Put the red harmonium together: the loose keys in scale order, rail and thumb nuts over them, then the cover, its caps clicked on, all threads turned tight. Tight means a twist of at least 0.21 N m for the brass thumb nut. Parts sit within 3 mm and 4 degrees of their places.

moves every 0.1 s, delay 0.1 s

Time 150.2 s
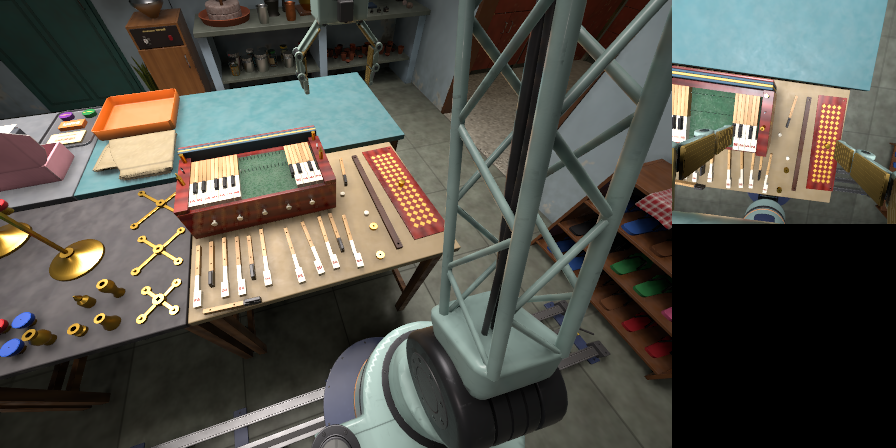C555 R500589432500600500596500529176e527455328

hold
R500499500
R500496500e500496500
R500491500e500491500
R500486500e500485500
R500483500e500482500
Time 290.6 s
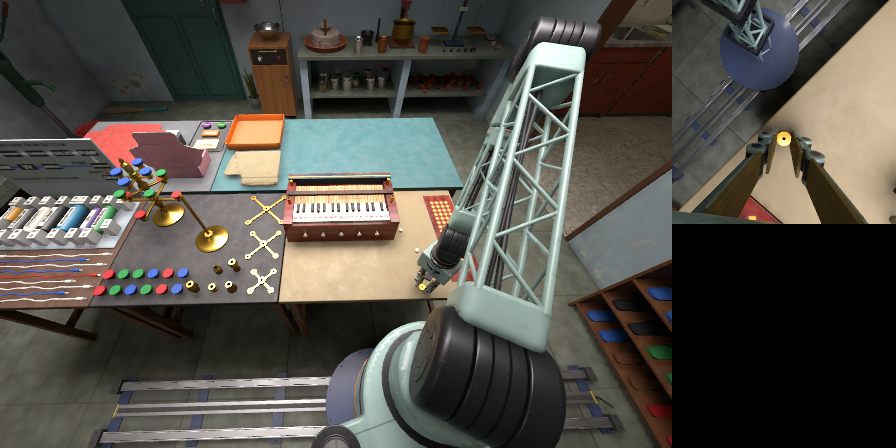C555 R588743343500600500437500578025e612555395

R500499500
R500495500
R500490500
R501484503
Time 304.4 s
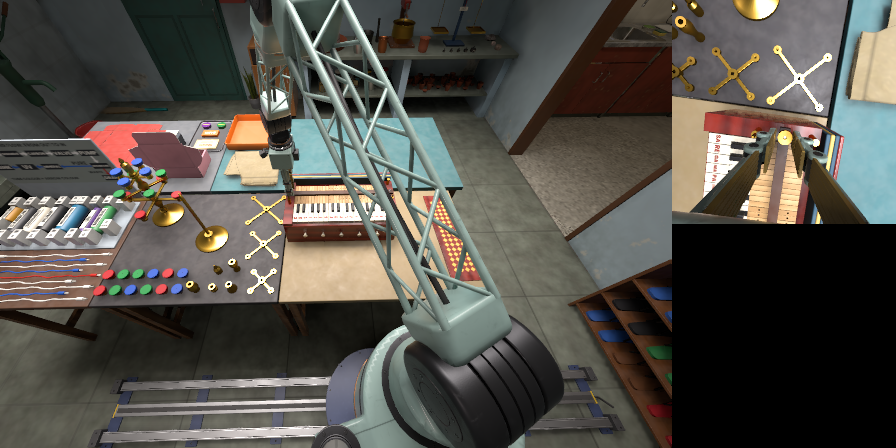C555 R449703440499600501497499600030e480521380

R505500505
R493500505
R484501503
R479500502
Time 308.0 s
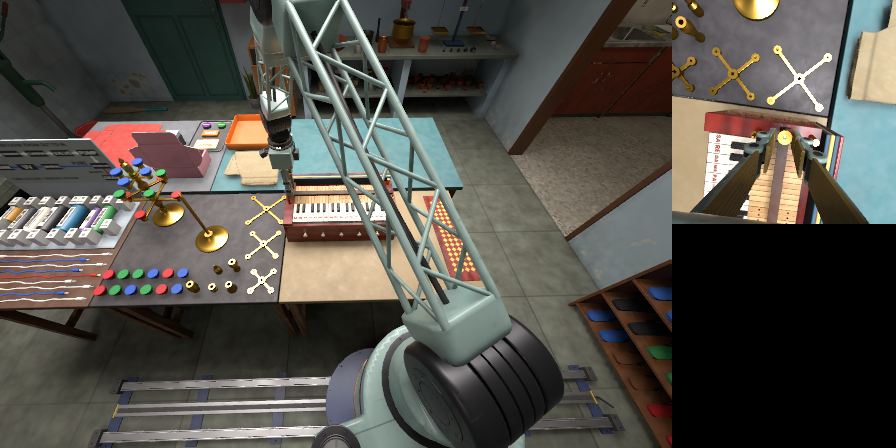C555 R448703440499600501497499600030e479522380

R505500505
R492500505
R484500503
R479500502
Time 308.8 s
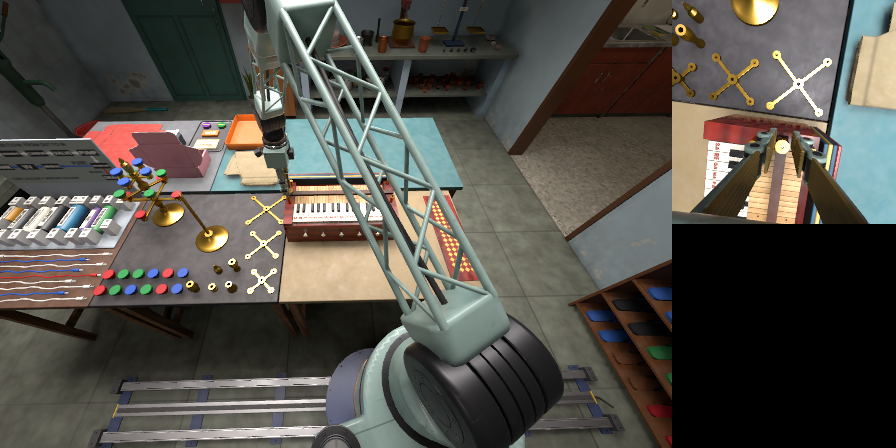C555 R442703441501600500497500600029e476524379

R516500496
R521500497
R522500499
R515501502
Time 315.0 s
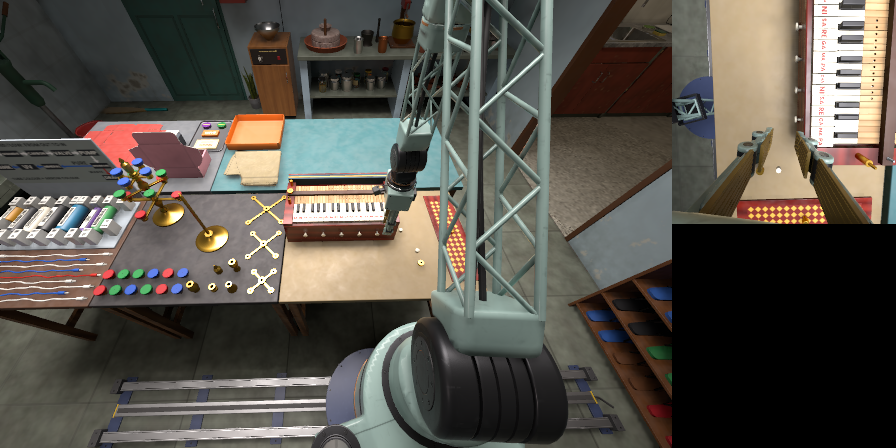C555 R553703389499600501510499600044e553501383

R550509477499496499500
R550512477499496499500
R547519478500497498500
R544526480500498498500
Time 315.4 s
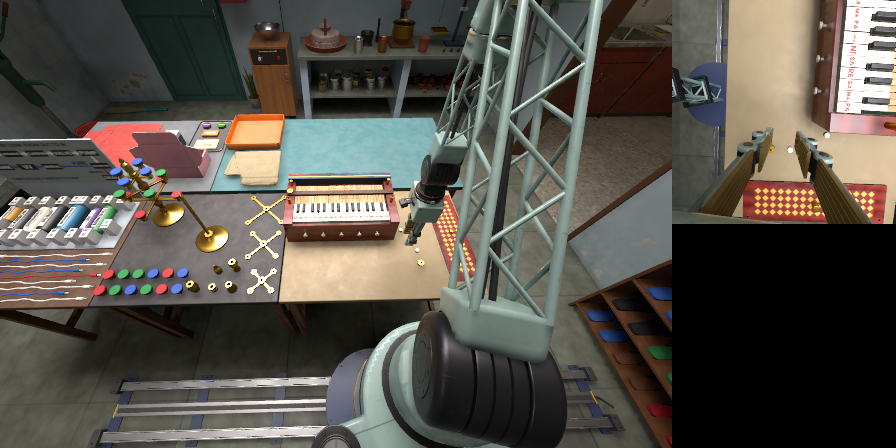C555 R576708378498600500504500600044e582507382

R536537483499498498500
R529544487499498498500
R518547492
R510544497
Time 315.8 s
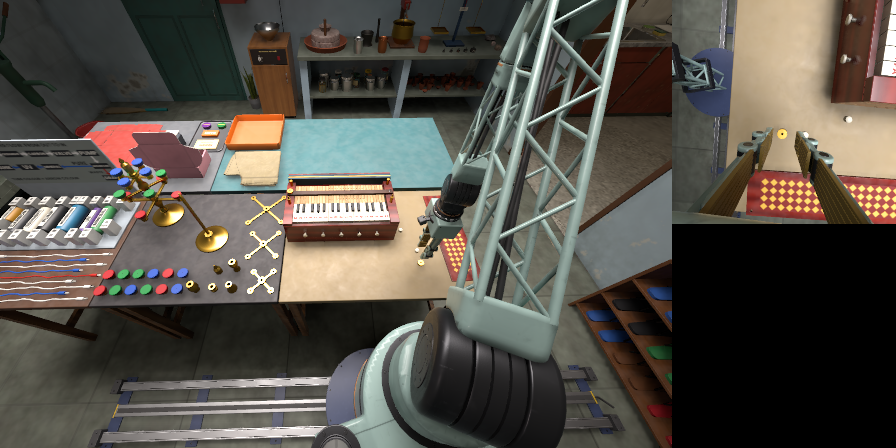C555 R590723371498600500501500600044e599525388

R504534499
R501523500
R500511500
hold
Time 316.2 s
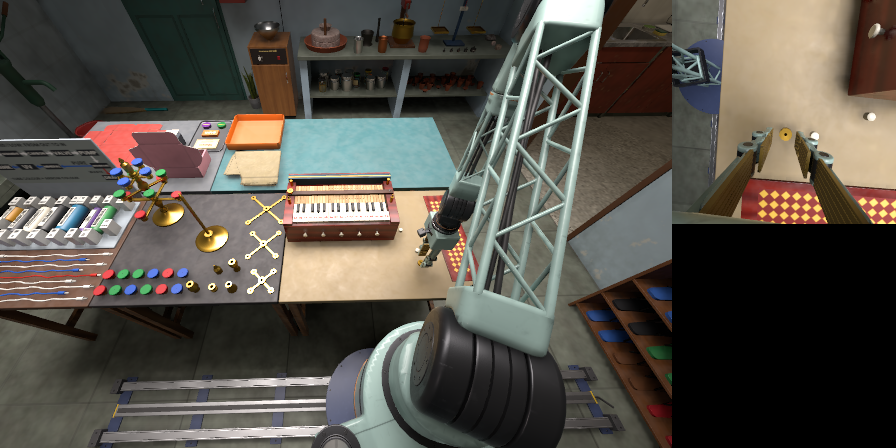C555 R592736370499600499501501600044e601536393

R499500500
hold
R500502500
R500508501500499500500
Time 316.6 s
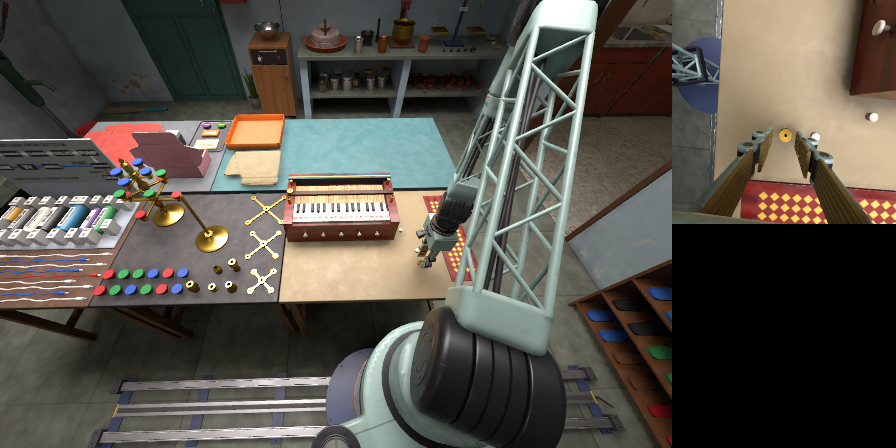C555 R592736370500600500501500600044e601536393

R500515503
R500517503501499500500
R501513502
R501507500
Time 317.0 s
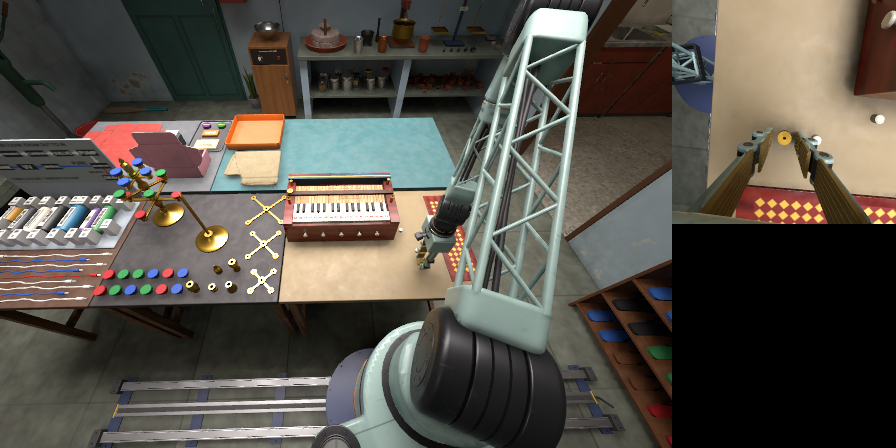C555 R592741371500600500500500600044e601541395

hold
hold
R500499500500500500471
hold
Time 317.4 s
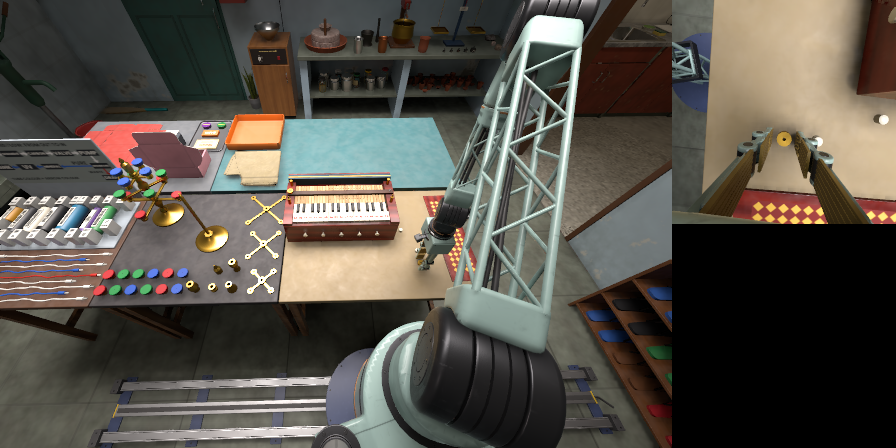C555 R592743371500600500499500600044e602544396

hold
hold
hold
hold
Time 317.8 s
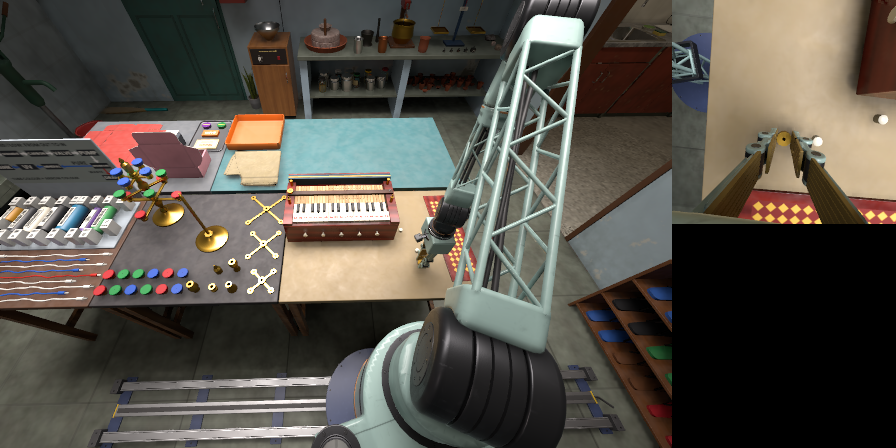C555 R592743371500600500499500600026e602543395

R500499500
R500495500
R500491500
R499485500
R499479501
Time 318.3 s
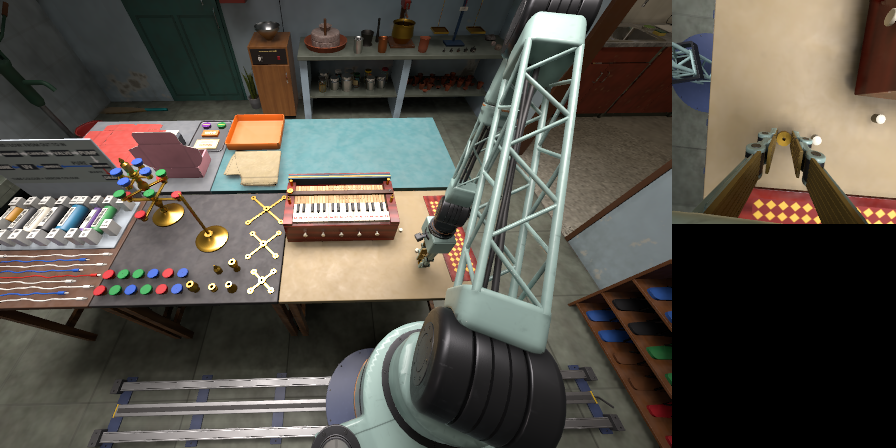C555 R592741371500600500499500600026e601540394

R498467504
R497457508499499500500
R493452515
R491452522499498500500
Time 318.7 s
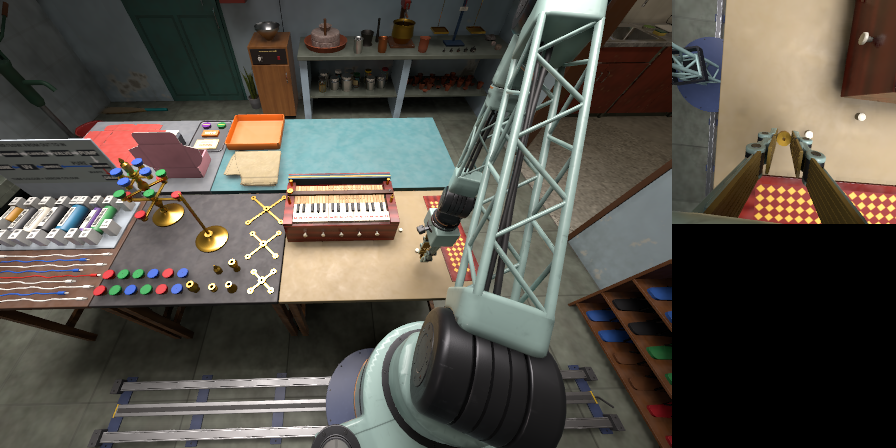C555 R591728373500600501499499600026e598527390

R488456529499498500500
R485461535500497500500
R483469539500497501500
R483476540500497501500
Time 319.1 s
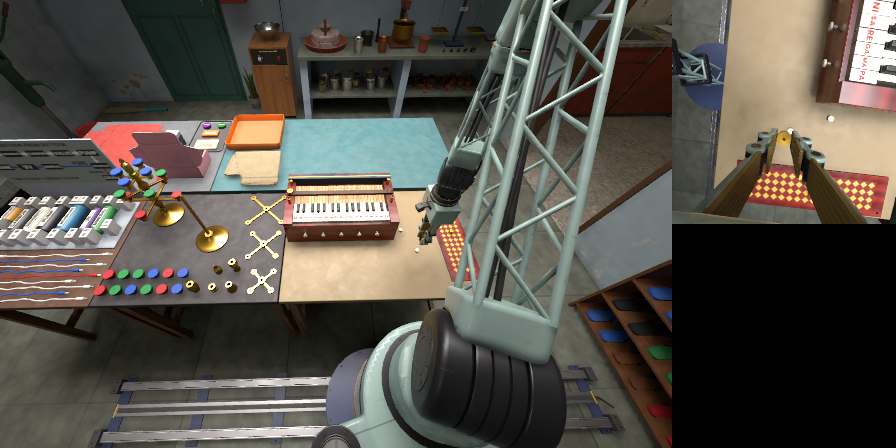C555 R586710384501600500496500600026e585507382

R483479542500497500500
R481480547501496500500
R478480548501496500500
R479481548502496500500
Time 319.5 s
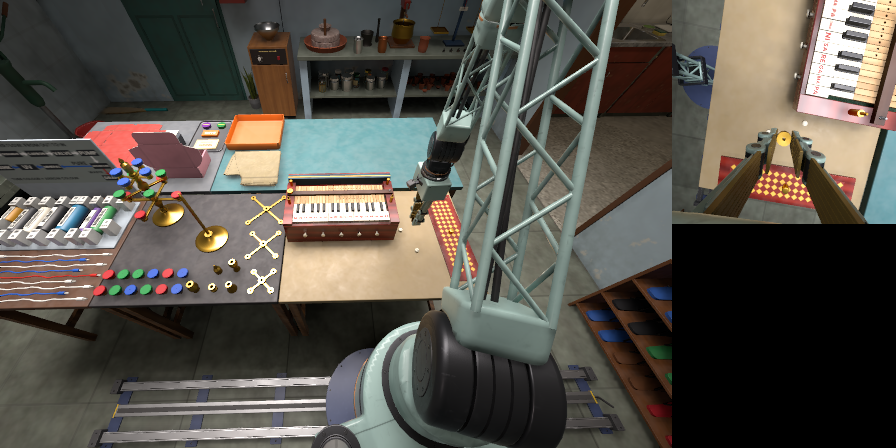C555 R579700401500600499491501600026e574500380

R479480548502497500500
R479481548502497501500
R479482548501496501500
R479483547501496501500
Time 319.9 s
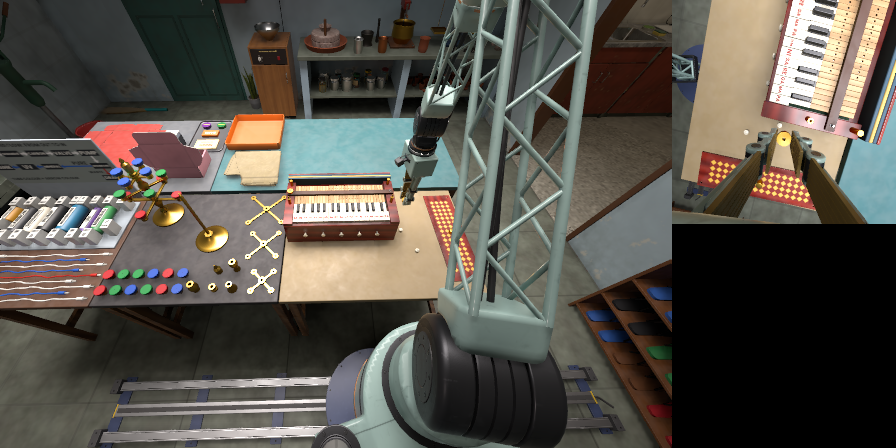C555 R570692421501600499486501599026e564497379

R480490544502497501500
R483501538502497501500
R488515528
R493526517
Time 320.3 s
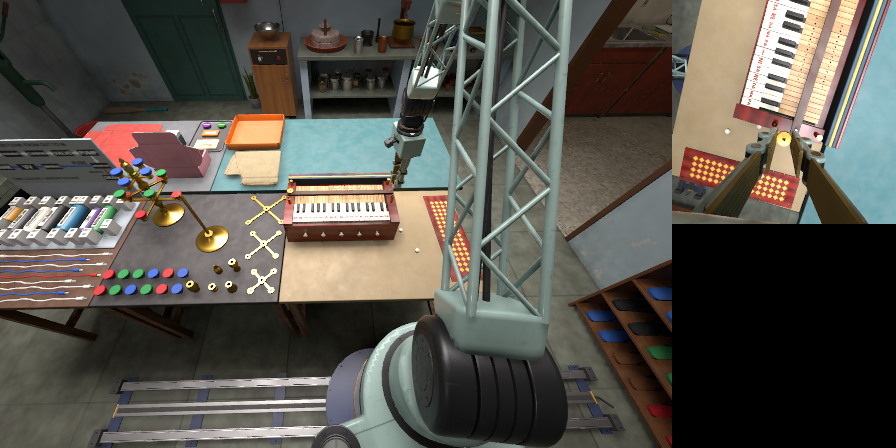C555 R561688441500600499480501598026e556503384

R497529508502499500500
R500523502
R500513499
hold
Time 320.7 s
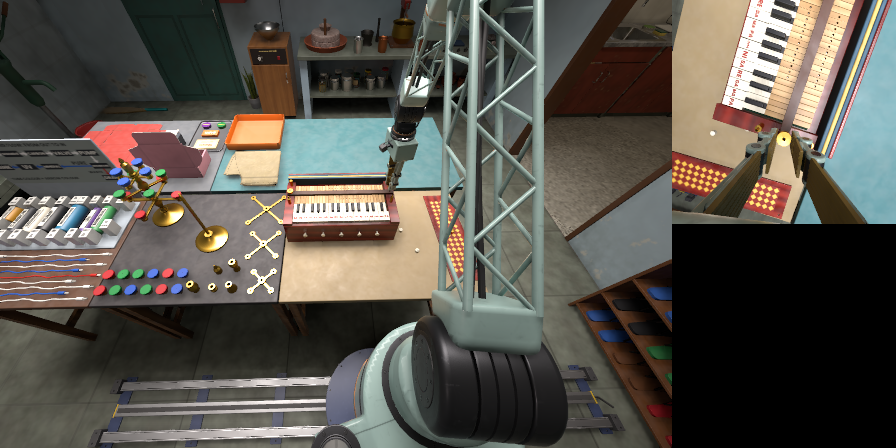C555 R560698444500600499479501598026e556509388

hold
hold
R501500500
R502502501
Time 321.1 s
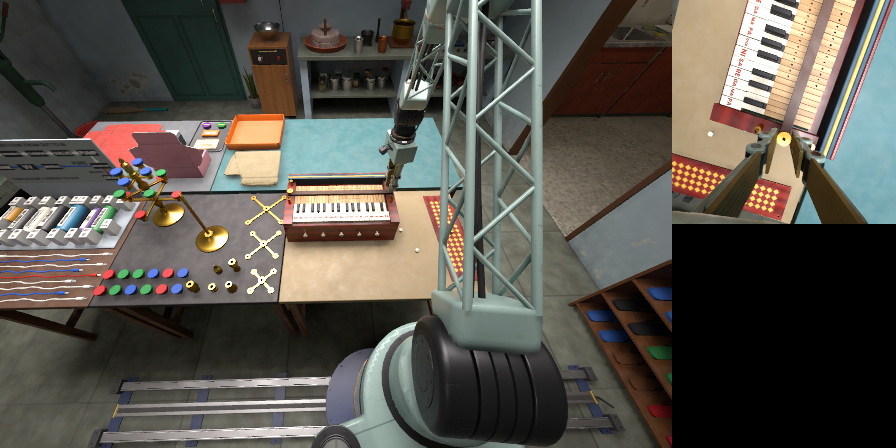C555 R560699444500600500479500598026e556510389

R502503501
R501505501
R500505500
R500506500
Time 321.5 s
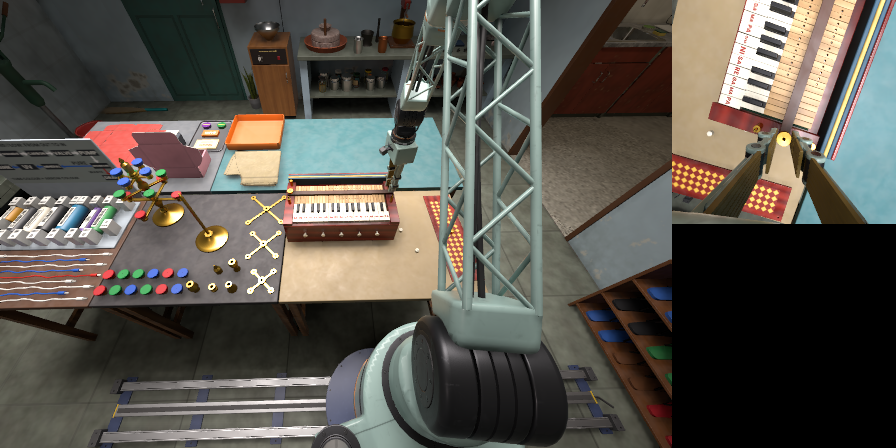C555 R560701444500600500480500598026e556511390

R500506500
R500505500
R500503500
R500500500
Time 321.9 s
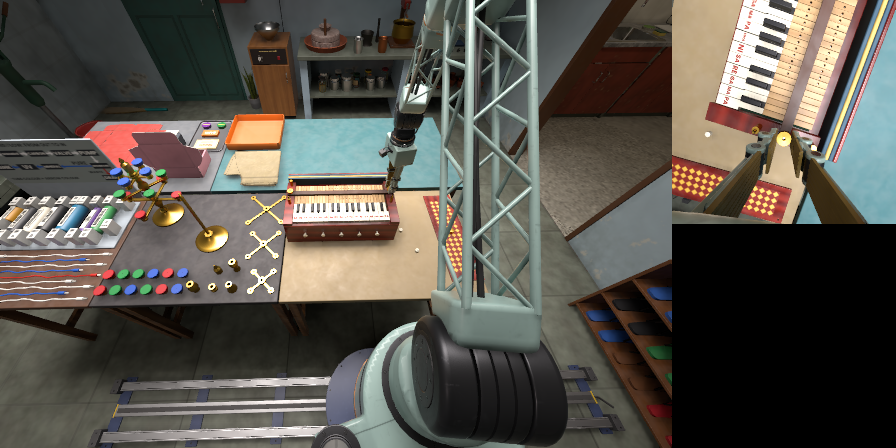C555 R560702444500600500480500598026e556513391

hold
hold
hold
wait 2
R500500500500504500500
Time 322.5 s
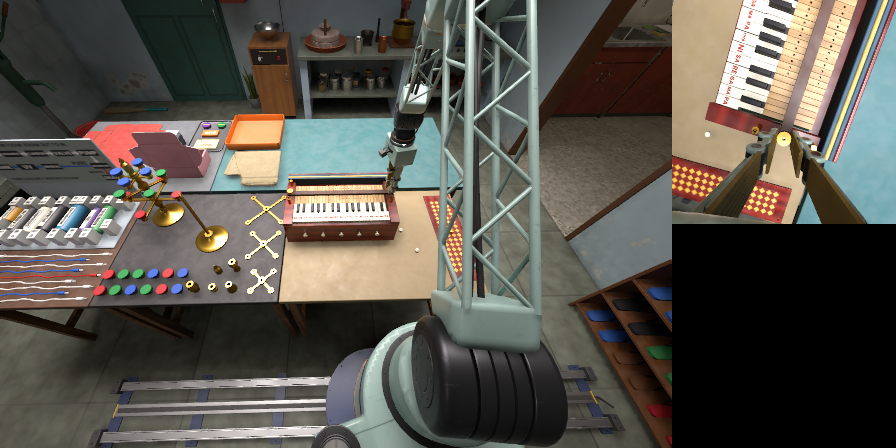C555 R560702444500600500480500598026e556513391

R500500500500510500500
R500500500500522500500
R500500500500534500500
R500500500500540500500
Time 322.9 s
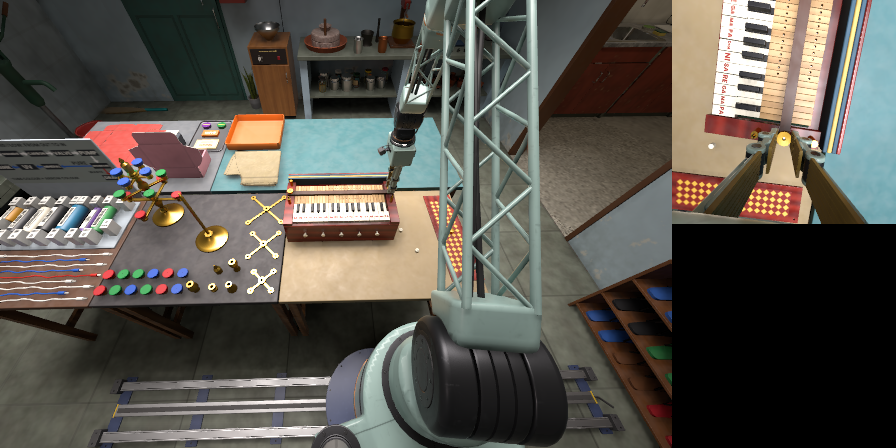C555 R560702444500600500502500600025e556513391

R500500500500542500504
R500500500500542500500
R500500500500541500500
R500500500500541500500
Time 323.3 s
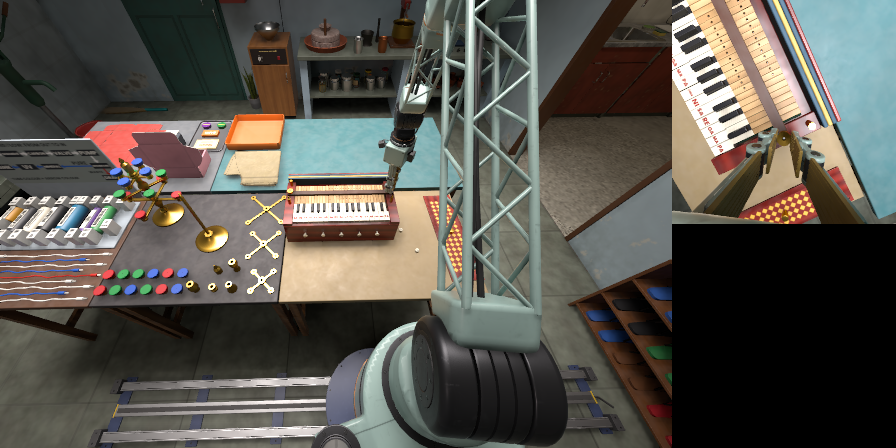C555 R560702444500600500565500576025e556513391

R500500500500541500500
R500500500501542500500
R500500500501542500500
R500500500500539500510
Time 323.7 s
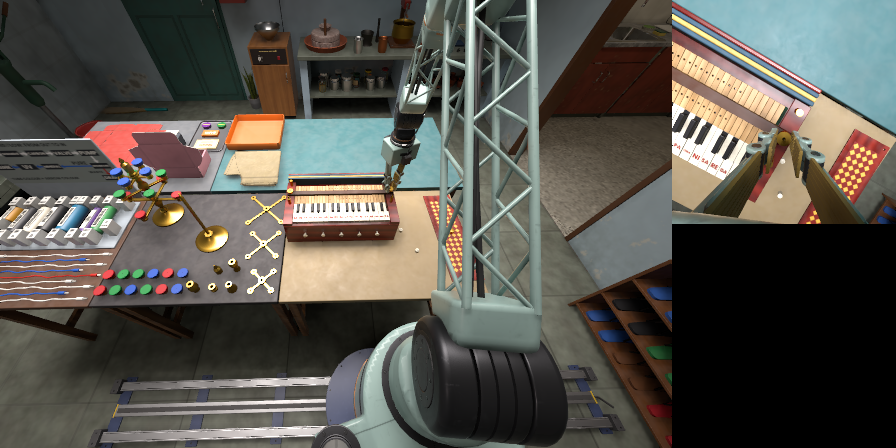C555 R560703444500600501595500533025e556513391

R500500500499525500504
R501501500500510500500
R503501500
R505501501
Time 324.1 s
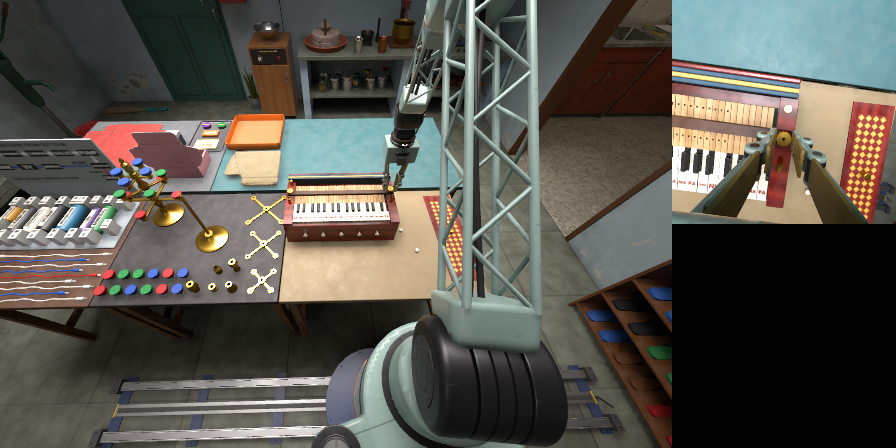C555 R561703444500600500600500503030e557513391

R503500508
R500500514
R497500513
R495501505
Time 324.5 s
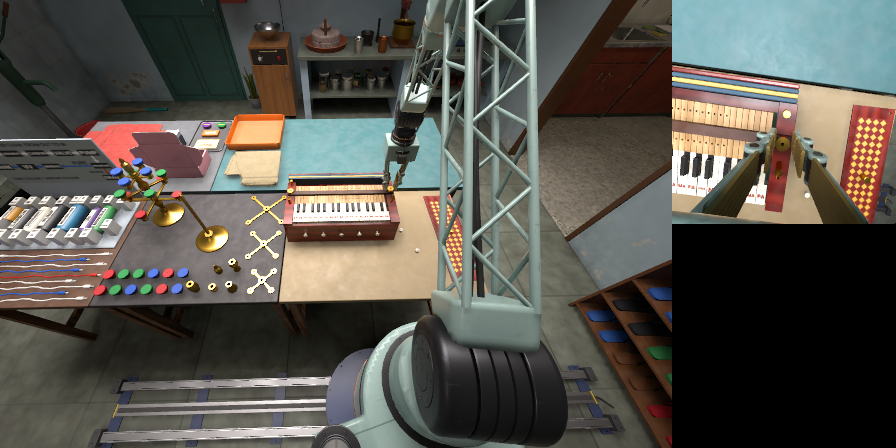C555 R561703447500600500600500503030e557514391

R495500493
R497500484
R499500479
R501500479
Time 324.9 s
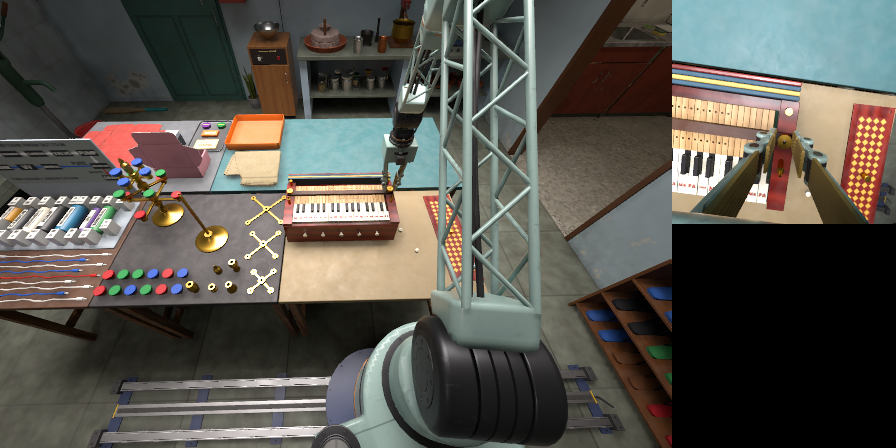C555 R560703444501600501600499503030e555513391

R503500487
R506500496
R505500508
R503500516
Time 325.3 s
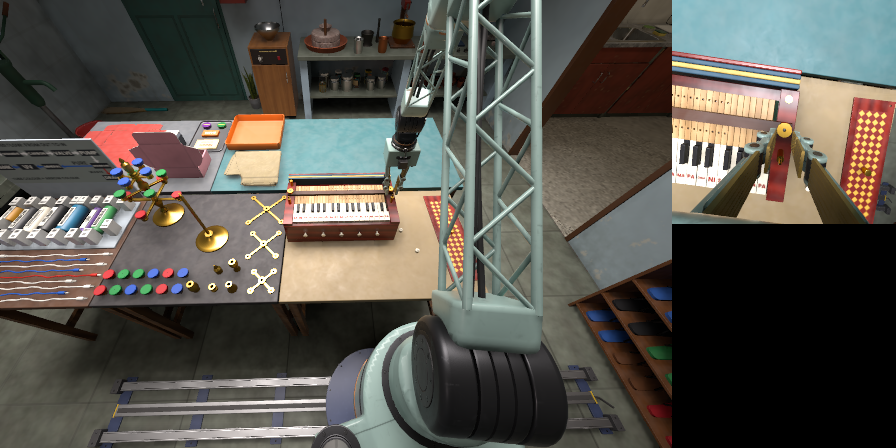C555 R561703441500600501600500503031e557512390

R502500521
R500500521
R497500514
R496500504
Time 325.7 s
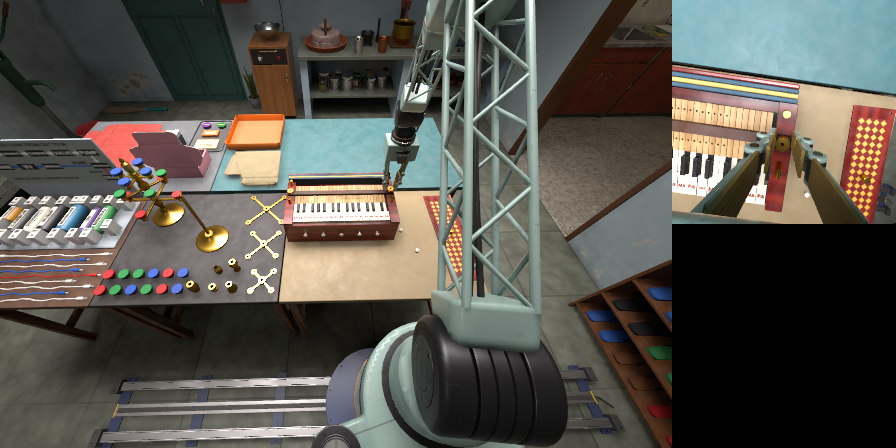C555 R561703448500600499600500503029e556515392

R495500493
R496500485
R499500480
R501500478
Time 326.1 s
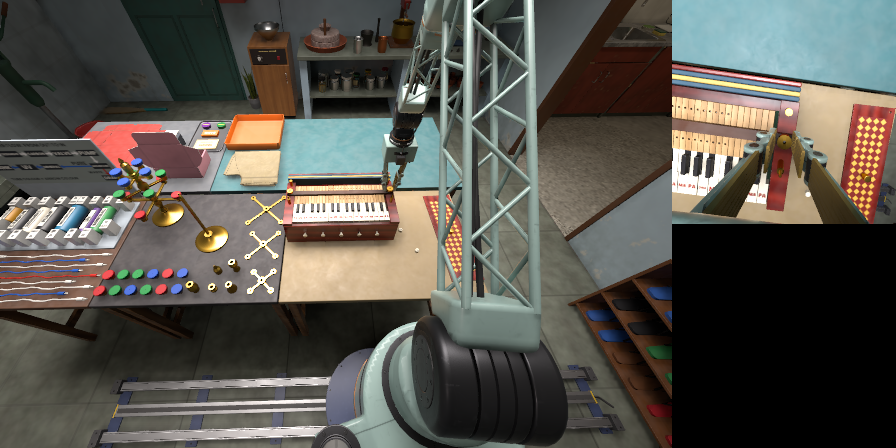C555 R559703444501600501600499503031e555513391

R503500486
R506500495
R505500508
R504500516
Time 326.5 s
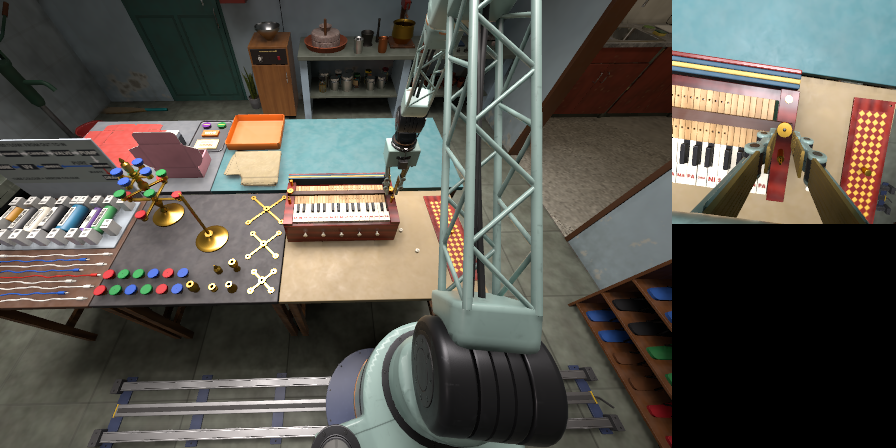C555 R561703441500600501600500503031e557512390

R502500522
R500500521
R497500514
R495500504
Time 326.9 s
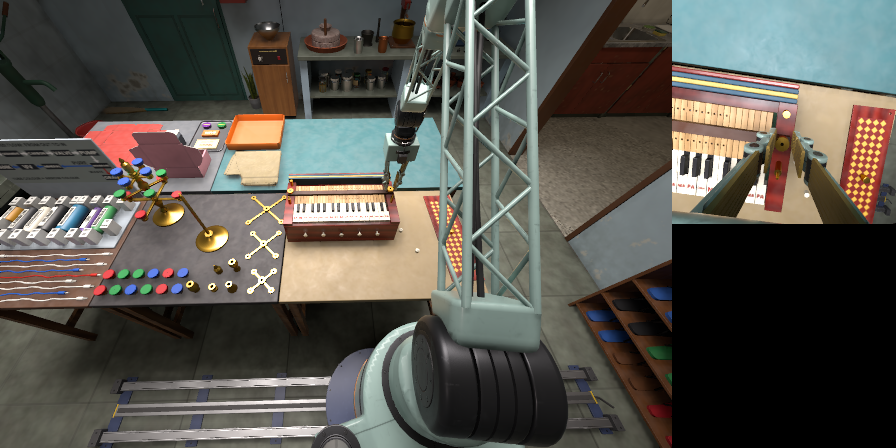C555 R561703447500600499600500503030e557514392

R495500493
R497500484
R499500479
R501500480
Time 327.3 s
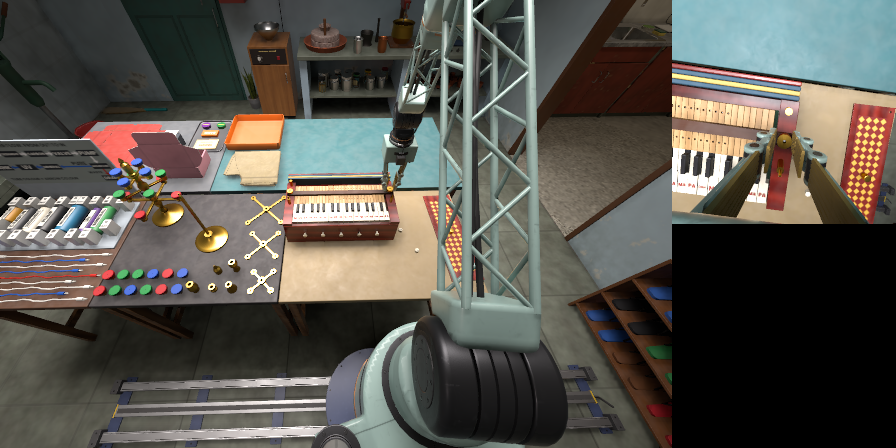C555 R560703443501600501600499503031e556512391

R503500486
R505500495
R506500508
R504500517
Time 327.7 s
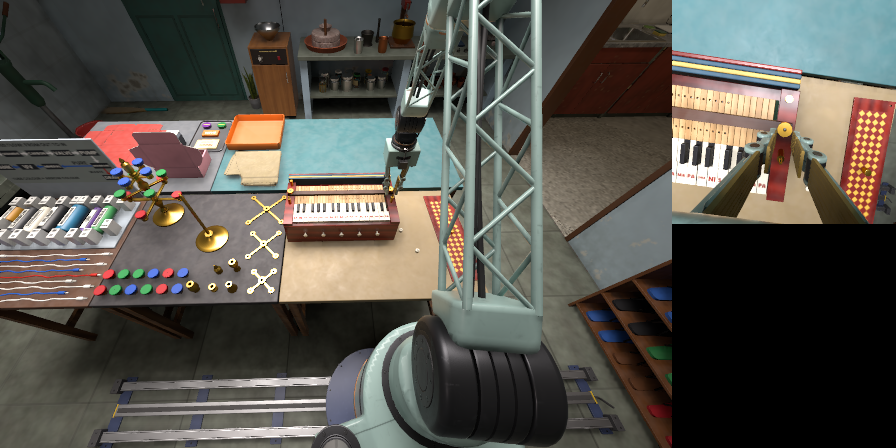C555 R561703441500600501600500503031e557511390

R501500521
R500500522
R497500514
R496500505
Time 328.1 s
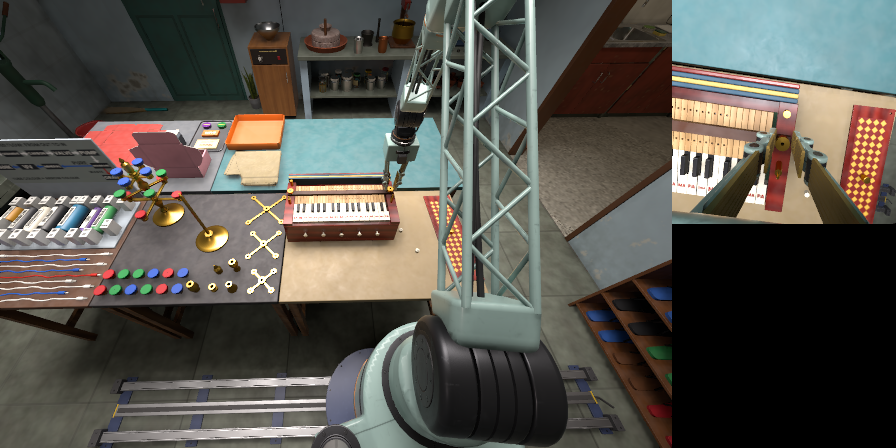C555 R561703448500600500600500503030e557514392

R495500492
R496500484
R499500479
R501500479
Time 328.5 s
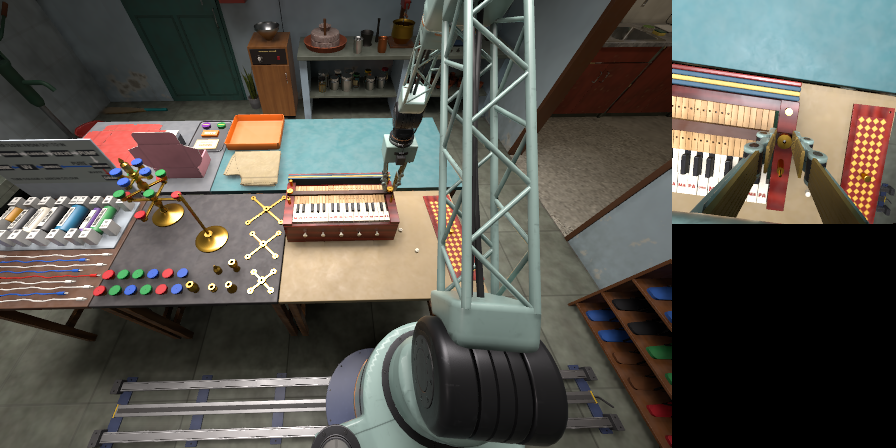C555 R560703444501600501600499503031e555513391

R503500486
R506500495
hold
hold
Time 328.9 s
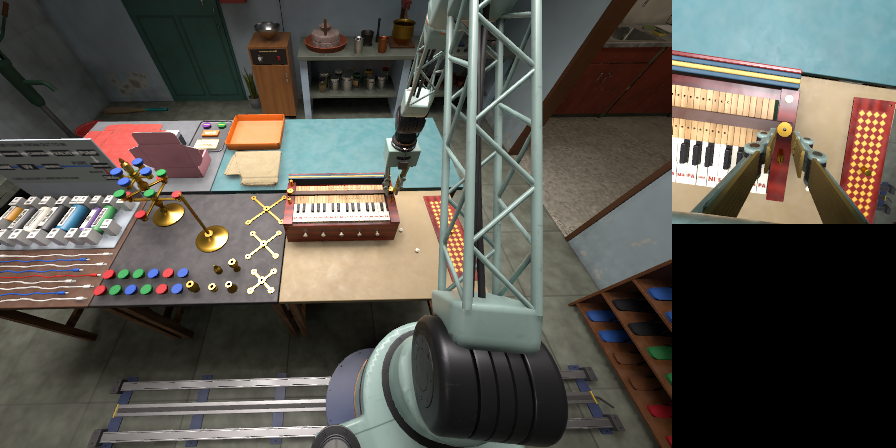C555 R561703440500600501600500503031e557511390

hold
R502500509
R503500517
R502500522
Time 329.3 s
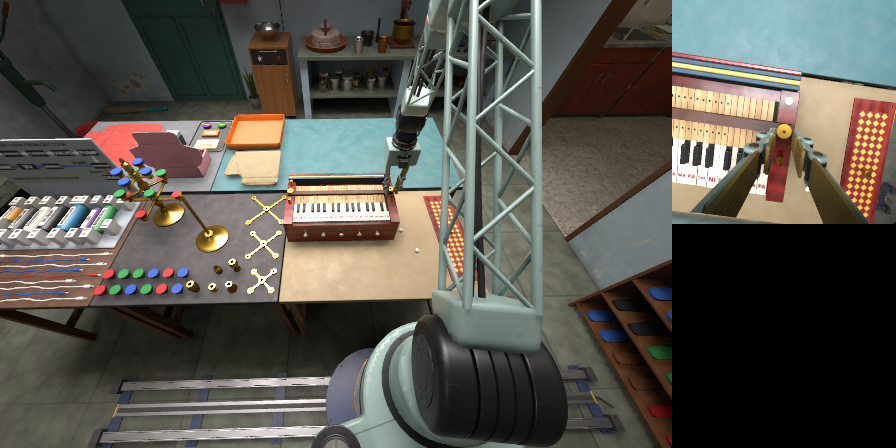C555 R561703442500600500600500504031e557512390

R500500521
R498500514
R495500505
R496500493
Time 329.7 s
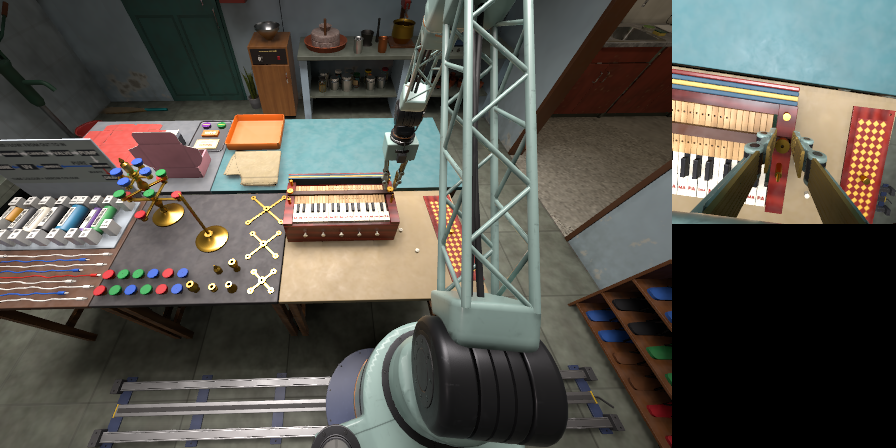C555 R560703448500600500600500503030e556515392

R497500484
R499500479
R501500480
R503500487
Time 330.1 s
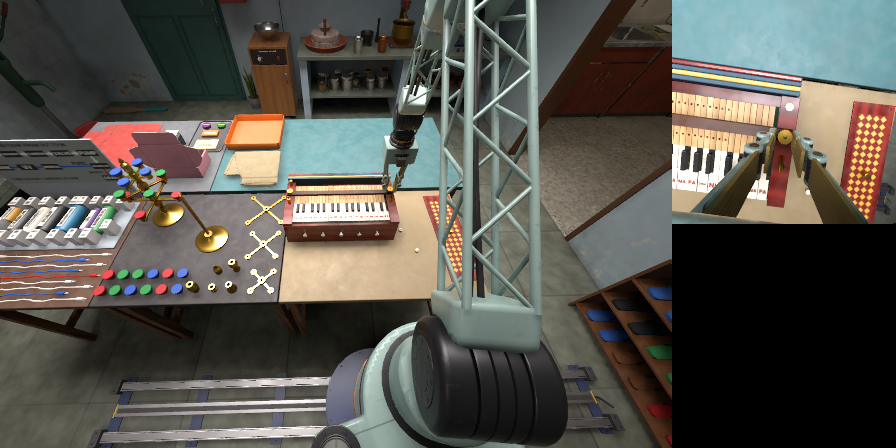C555 R560703442501600501600499503030e556512391

R505500495
R506500508
R504500516
R501500521
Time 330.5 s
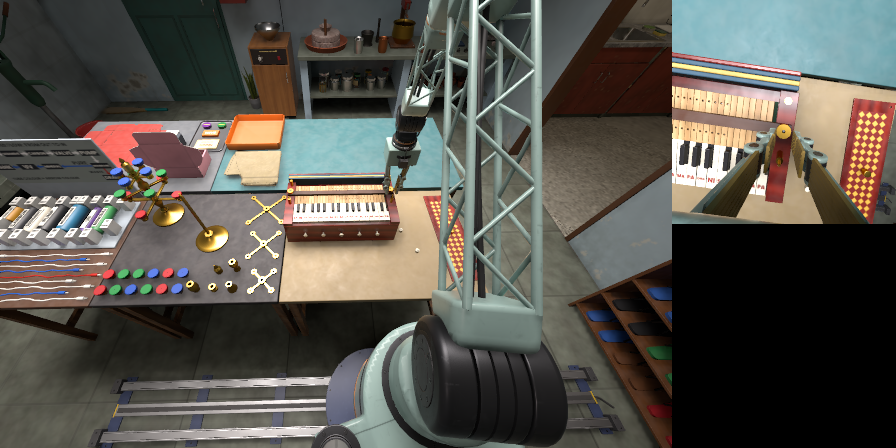C555 R561703442500600500600500503031e557512391

R500500522
R497500514
R495501505
R495500492
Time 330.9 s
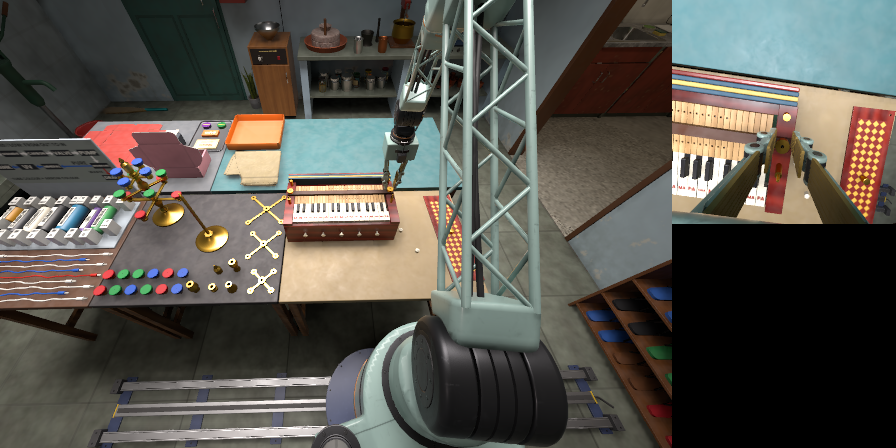C555 R560703448500600499600500503030e556515392

R497500484
R499500479
R501500479
R503500486
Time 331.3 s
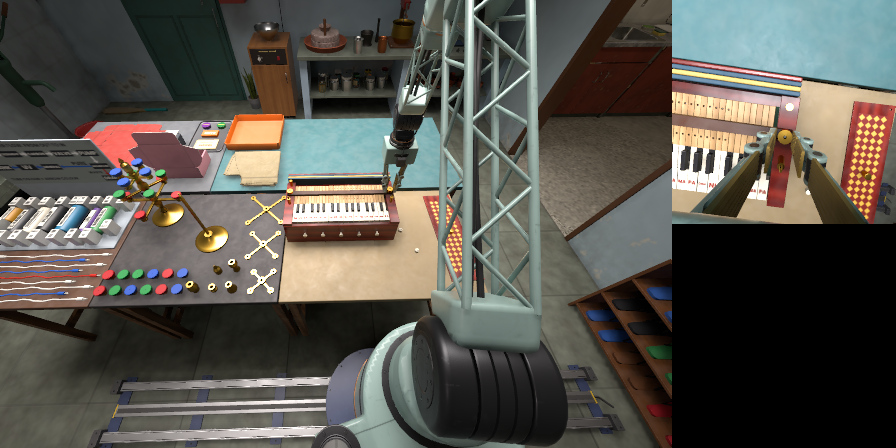C555 R560703441501600501600499503030e556512390

R506500495
R505500508
R503500517
R501500521
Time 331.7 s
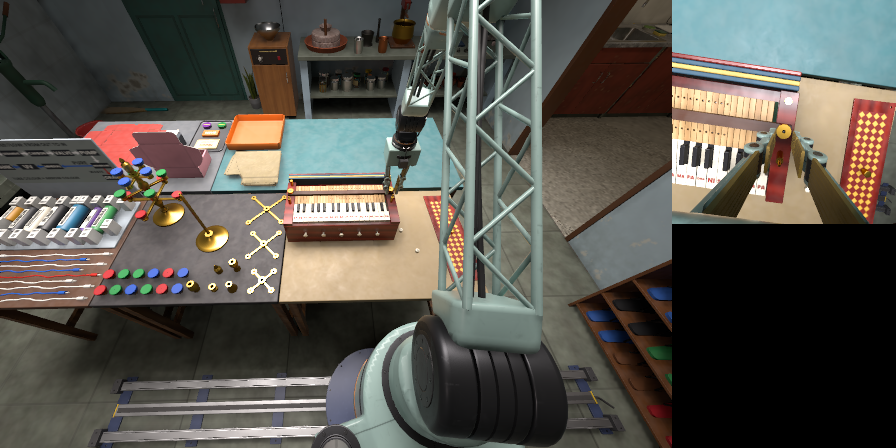C555 R561703442500600500600500503031e557512391

R500500521
R497500514
R495500505
R496500493
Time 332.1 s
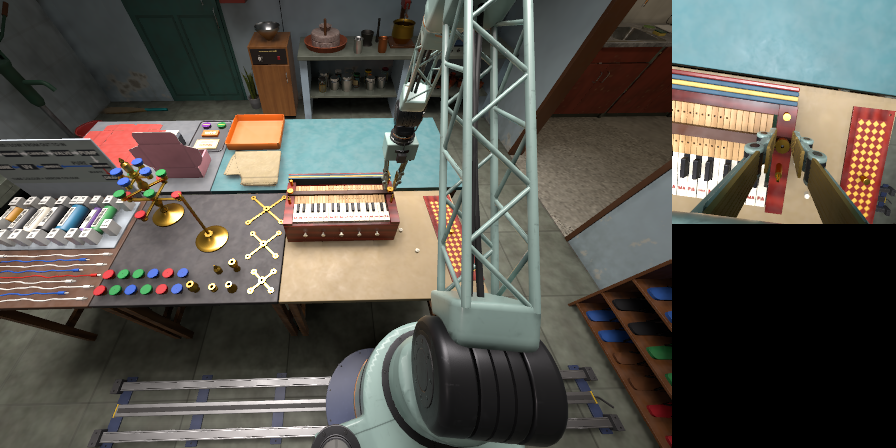C555 R560703448500600500600500503030e556515392

R497500484
R499500479
R501500479
R503500486
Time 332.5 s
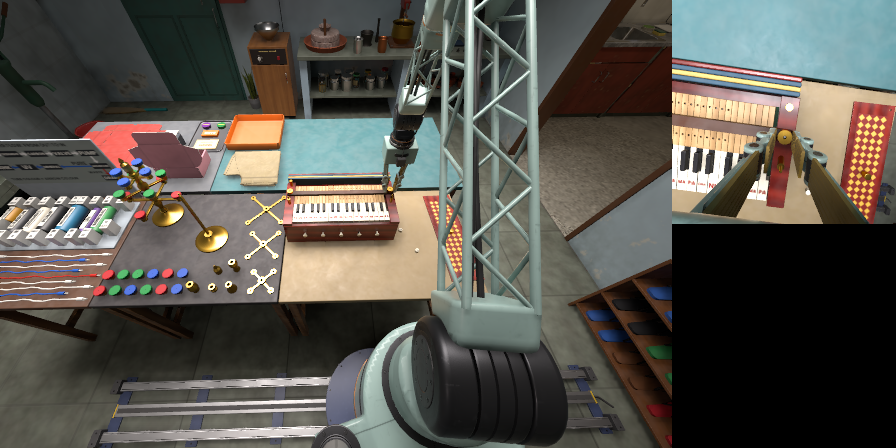C555 R560703441501600501600499503030e556512390

R506500496
R506500508
R503500516
R501500522
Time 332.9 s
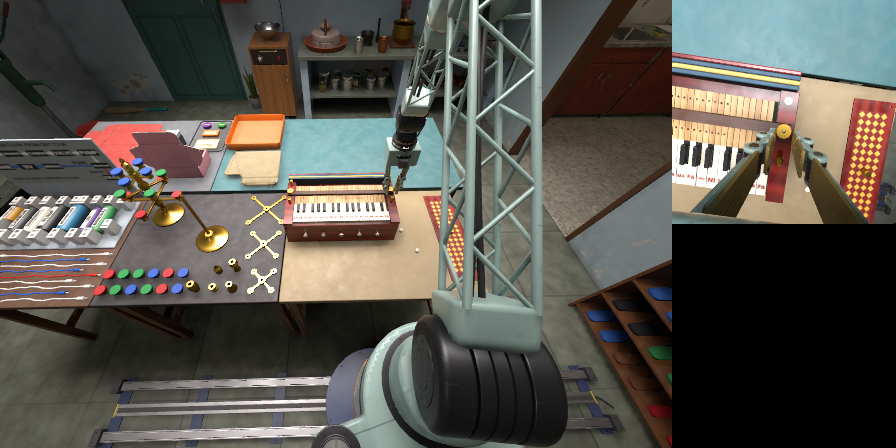C555 R561703442500600500600500503031e557512391

R500500522
R497500514
R496500505
R495500492
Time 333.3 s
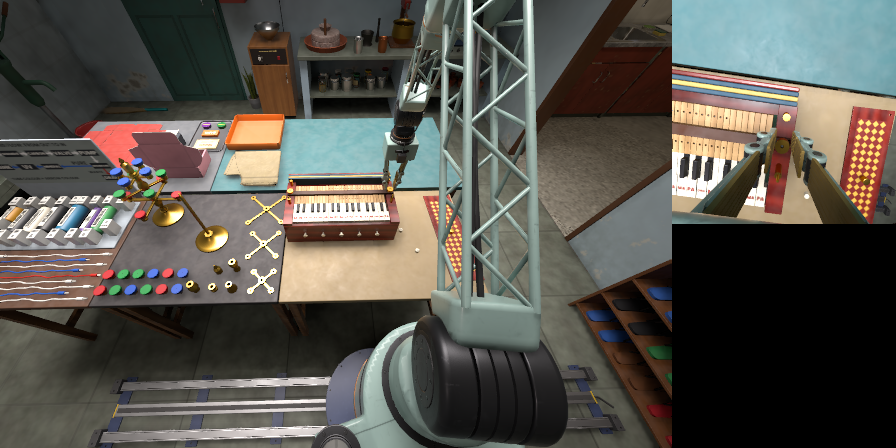C555 R560703448500600500600500503030e556515392

R496500484
R499500479
R501500479
R503500486
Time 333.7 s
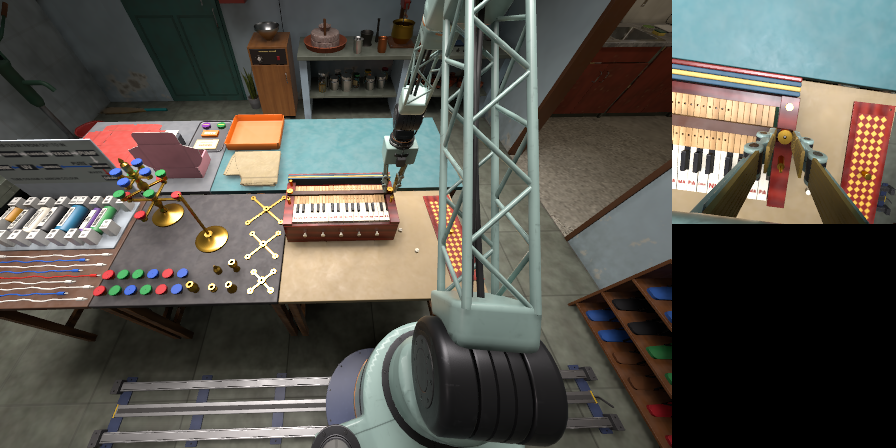C555 R560703441501600501600499503030e556512390

R506500496
R506500509
R504500517
R501500521
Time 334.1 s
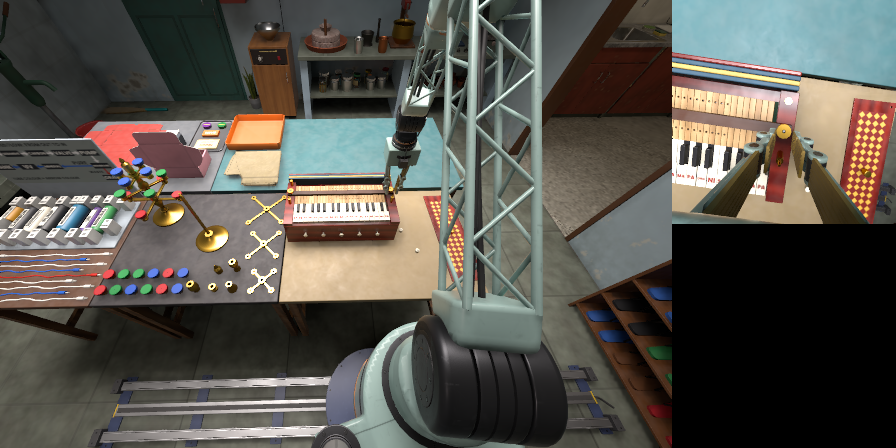C555 R561703442500600500600500503031e557512390

R500500521
R497500514
R496500505
R495500493
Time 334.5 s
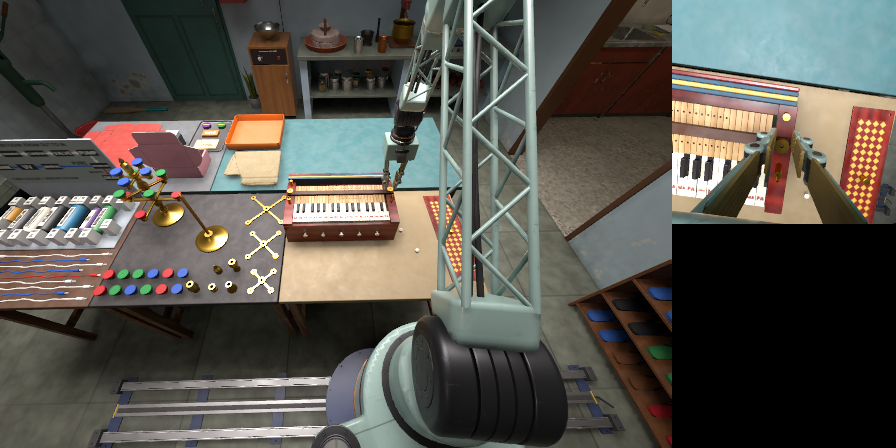C555 R560703448500600500600500503030e556515392

R496500484
R499500479
R501500479
R504500487
